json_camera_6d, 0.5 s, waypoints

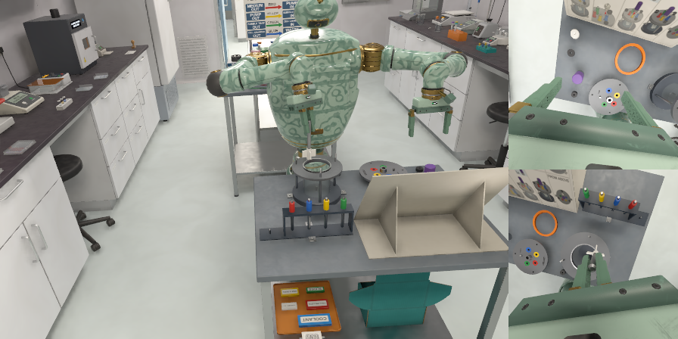R 186 -137 1300, 20 95 23, -88 27 -38, 11. L 607 -132 1339, 8 92 38, -100 9 0, 110. Base. Camera 821, -7 -87 -49
{"right": {"position": [0.186, -0.137, 1.300], "rotation": [0.428, 0.123, -0.895, -0.882, 0.273, -0.384], "gripper": 0.011}, "left": {"position": [0.607, -0.132, 1.339], "rotation": [0.033, 0.383, -0.923, -0.996, 0.087, 0.001], "gripper": 0.110}, "base": [0.000, 0.000, 0.000]}

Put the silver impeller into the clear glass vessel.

{"right": {"position": [0.220, -0.137, 1.345], "rotation": [0.440, 0.128, -0.889, -0.875, 0.283, -0.393], "gripper": 0.000}, "left": {"position": [0.607, -0.132, 1.339], "rotation": [0.033, 0.383, -0.923, -0.996, 0.087, 0.000], "gripper": 0.110}, "base": [0.000, 0.000, 0.000]}
